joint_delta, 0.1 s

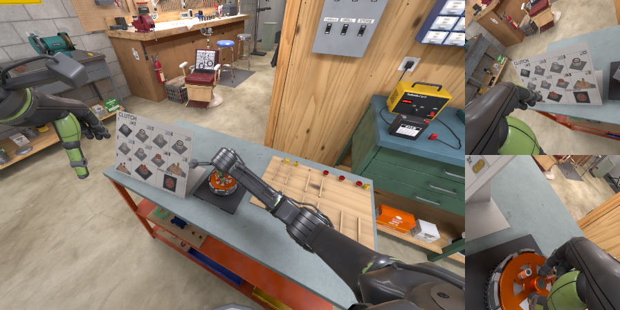R joints 41 9 -41 82 4 -84 48, 589 -87 89, 0 -2 -100, 98 -18 0, 14, tips 15 27 124, 15 67 125, 6 44 65, -10 41 57, -22 40 52. L joints 103 53 -66 122 81 -101 65, 424 194 426, 0 -1 -100, -100 0 0, 96, tips 15 12 123, 21 -106 124, 4 -106 125, -13 -107 122, -28 -104 102. Torso joints 461. Base. Camera 105 -17 656, 72 -17 -67, -22 -97 0

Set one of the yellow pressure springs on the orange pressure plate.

R505500503508503488497501t500499500i500500500m500500503r500499505l501499504 B500500500
